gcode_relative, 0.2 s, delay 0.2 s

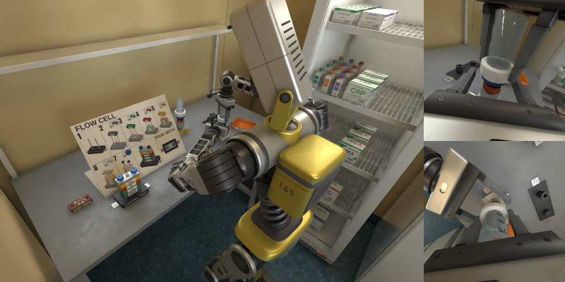R 500 -242 982, 1 0 -100, 98 -20 1, 57. L 500 -243 947, 46 -88 -14, -88 -47 1, 78. Base. Camera -227 519 1606, 58 -55 -60, -65 -75 6

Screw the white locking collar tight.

T1 G91 G1 X0.0 Y0.0 Z0.0 A0.0 B0.0 C0.0 S45.7
T2 G91 G1 X-17.6 Y31.6 Z4.9 A0.0 B0.2 C-0.1 S87.1
